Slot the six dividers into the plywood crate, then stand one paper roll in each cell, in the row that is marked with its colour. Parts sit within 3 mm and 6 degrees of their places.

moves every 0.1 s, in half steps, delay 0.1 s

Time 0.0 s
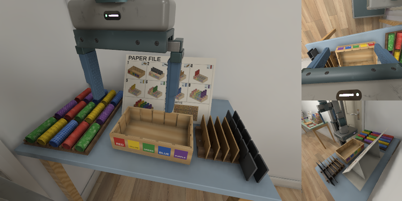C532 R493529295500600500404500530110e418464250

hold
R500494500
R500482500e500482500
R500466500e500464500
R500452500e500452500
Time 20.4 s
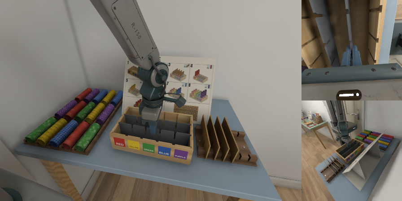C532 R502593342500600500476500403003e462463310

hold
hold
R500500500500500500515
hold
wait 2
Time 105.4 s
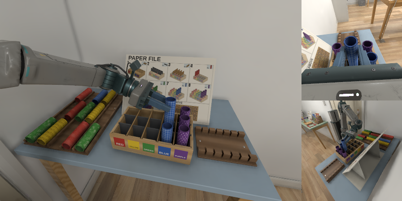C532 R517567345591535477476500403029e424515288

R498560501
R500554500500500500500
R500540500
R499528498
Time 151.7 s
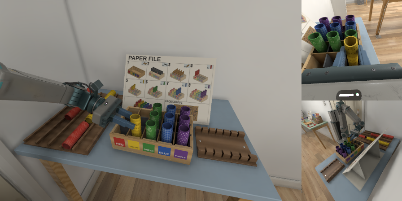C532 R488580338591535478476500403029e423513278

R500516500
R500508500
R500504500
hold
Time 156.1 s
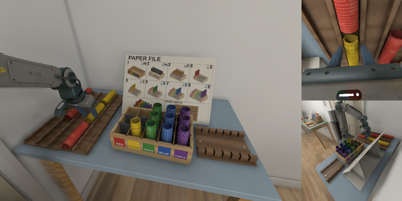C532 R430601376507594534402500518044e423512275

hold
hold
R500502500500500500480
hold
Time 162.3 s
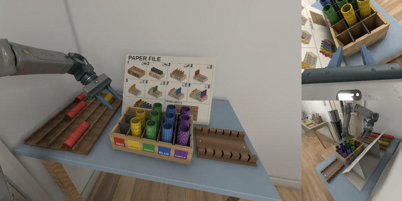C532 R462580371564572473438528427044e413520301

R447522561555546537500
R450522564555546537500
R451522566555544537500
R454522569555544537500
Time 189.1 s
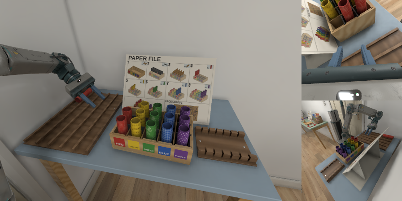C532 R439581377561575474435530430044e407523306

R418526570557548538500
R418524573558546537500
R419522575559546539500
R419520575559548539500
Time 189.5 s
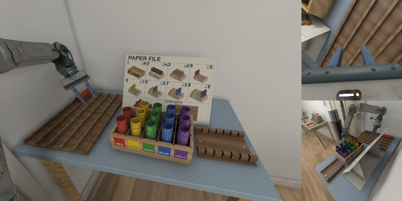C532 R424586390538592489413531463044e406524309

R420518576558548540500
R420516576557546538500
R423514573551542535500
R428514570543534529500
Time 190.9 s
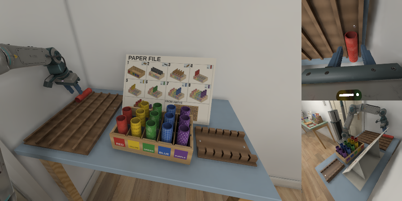C532 R397592416507594535402501518044e402525309

R502524509
R502534511
R503538513
R503538513e489512515
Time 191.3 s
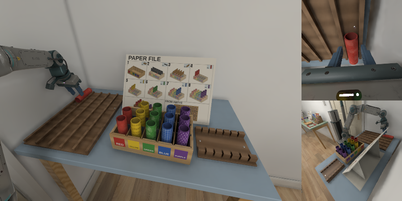C532 R397598418507594535402501518044e402527312

R502528511501500502500
R499518508
hold
hold
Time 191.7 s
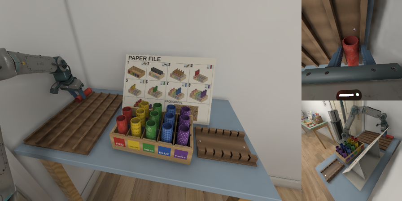C532 R397602420507593535402500518044e401528314

R500502500500500500480
hold
hold
hold
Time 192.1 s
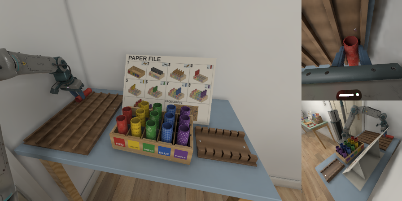C532 R397602420507593535402500518030e401528314

R500500500
R500488500
R503474500500500500492
R509446495496496498500
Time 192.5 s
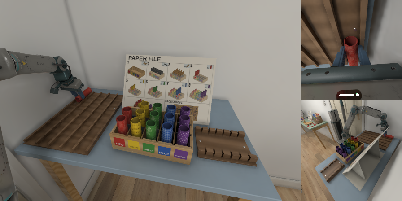C532 R397600420507593535402500518029e401528314

R520426486489490493500
R541414468474478482504
R563416454460468471500
R583428440450460466500
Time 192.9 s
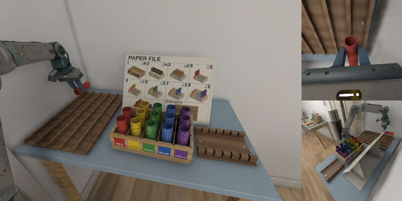C532 R407582413515597518401516500029e404527314

R593442433446458465500
R600452430445456463500
R603458430445456463500
R605464429445456463500
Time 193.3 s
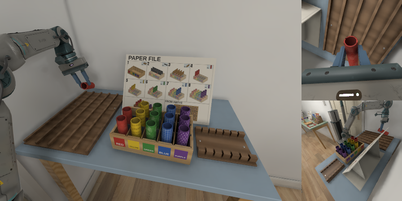C532 R424573400534594493411530466029e407529318

R606466427443456462500
R608468429443456462500
R607468432445456463500
R609468433445454463500e503476458
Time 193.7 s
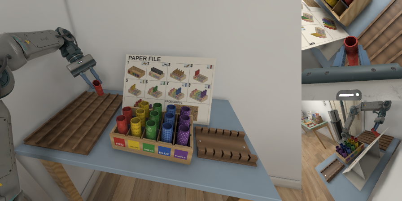C532 R445566386561575474434529431029e409526314

R608468436445454463500
R608470439446456462500
R609476443449458465500
R602488453458466473500
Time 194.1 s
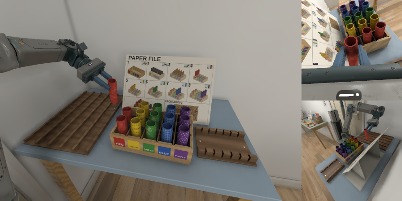C532 R466560374584547473464511407029e412520303

R588498461470476481500
R566504475485486489500
R542506485493492495500
R519506494
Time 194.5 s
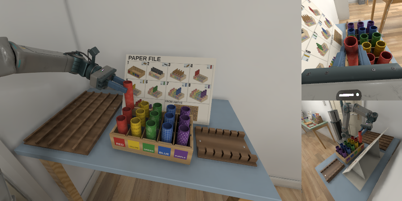C532 R480560368591536477475500403029e415518297

R507504499
hold
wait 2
R500506500
R500514500
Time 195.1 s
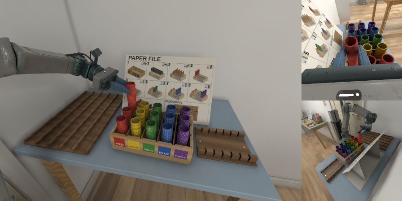C532 R481561367591535478476500403029e416518297

R500530500
R499544498
R500556500
R500560500
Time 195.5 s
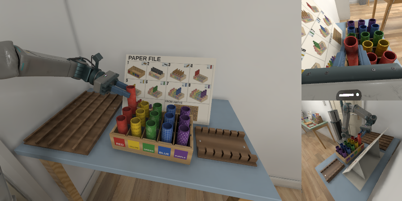C532 R481568367591535478476500403029e415519299

R500558500
R500552500
R500540500
R500528500
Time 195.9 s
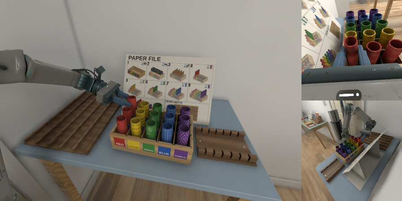C532 R481579368591535478476500403029e414520303

R499516498
R500510500
hold
hold
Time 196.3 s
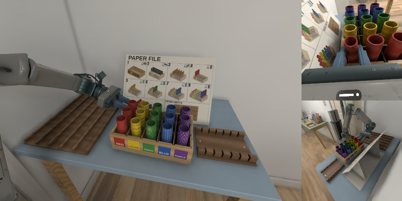C532 R481582368591535478476500403029e414521304

R500502500500500500515
hold
hold
hold
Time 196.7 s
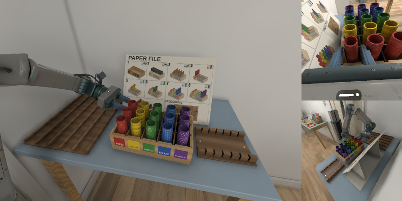C532 R481582368591535478476500403044e414521304

R498498501
R491494502
R480486504
R462474508
R448458513
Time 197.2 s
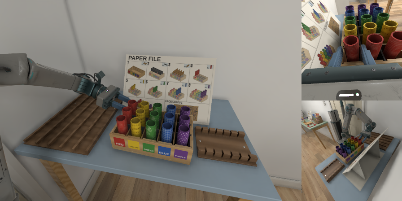C532 R479580368591535478476500403044e413521303

R444432514
R448412510
R466406506
R483416504
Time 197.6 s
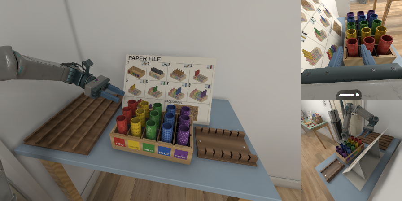C532 R468566371591536478476500403044e412519299

R497438503
R500460500
R502482499
hold
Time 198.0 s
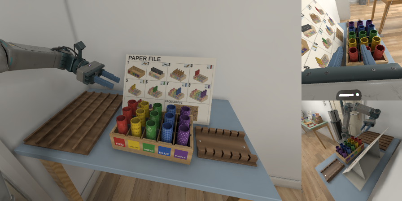C532 R467555371591536478476500403044e413518298

hold
hold
hold
hold
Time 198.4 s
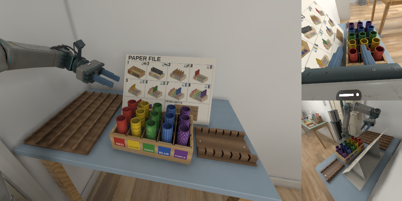C532 R467555371591535477476500403044e413518298

hold
hold
hold
hold
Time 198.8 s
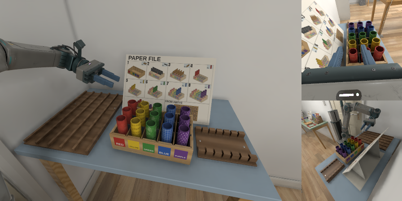C532 R467555371591535477476500403044e413518298

done
